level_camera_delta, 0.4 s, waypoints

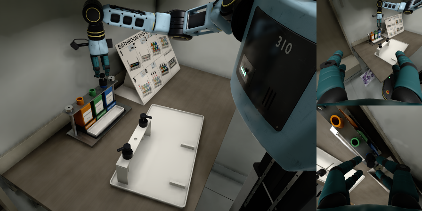R -202 435 745, 0 100 0, -38 0 93, 31, tips 19 -24 131, 19 23 131, -19 23 131, -19 -24 131. L 8 269 38, -43 37 82, 90 8 44, 112, tips 19 66 131, 19 -66 131, -19 -66 131, -19 66 131. Base. Camera 1506, 3 63 78, 100 -5 0

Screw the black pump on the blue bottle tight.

R500499500499377499501i500500500m500500500r500500500 L500500500 B501500500
